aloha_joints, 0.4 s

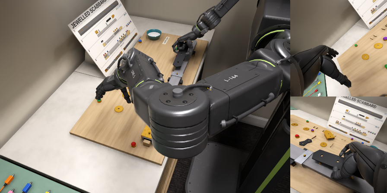R joints 67 81 -107 133 16 -33 98, 388 -214 84, 1 41 -91, 100 -1 1, 22, tips 13 15 91, 14 62 92, 5 38 54, -9 36 48, -19 35 43. L joints 109 62 -122 123 52 -57 75, 502 237 184, 0 0 -100, -100 0 0, 81, tips 13 10 103, 18 -89 104, 3 -90 105, -11 -90 102, -24 -88 86. Torso joints 732. Base. Camera 190 703 744, 28 -64 -71, -93 -37 -3
[1.902, 1.084, -2.135, 2.139, 0.900, -0.994, 1.305, 1.00, 0.013, 0.010, 0.103, 0.018, -0.089, 0.104, 0.003, -0.090, 0.105, -0.011, -0.090, 0.102, -0.024, -0.088, 0.086, 1.172, 1.413, -1.861, 2.329, 0.288, -0.585, 1.705, 0.28, 0.013, 0.015, 0.091, 0.014, 0.062, 0.092, 0.005, 0.038, 0.054, -0.009, 0.036, 0.048, -0.019, 0.035, 0.043, 0.732, 0.000, 0.000, 0.000]

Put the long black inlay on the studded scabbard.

[1.901, 1.084, -2.135, 2.139, 0.900, -0.994, 1.305, 1.00, 0.013, 0.010, 0.103, 0.018, -0.089, 0.104, 0.003, -0.090, 0.105, -0.011, -0.090, 0.102, -0.024, -0.088, 0.086, 1.062, 1.460, -1.839, 2.260, 0.112, -0.342, 1.898, 0.09, 0.013, 0.019, 0.089, 0.014, 0.057, 0.090, 0.005, 0.038, 0.054, -0.009, 0.036, 0.048, -0.018, 0.035, 0.043, 0.732, 0.000, 0.000, 0.000]
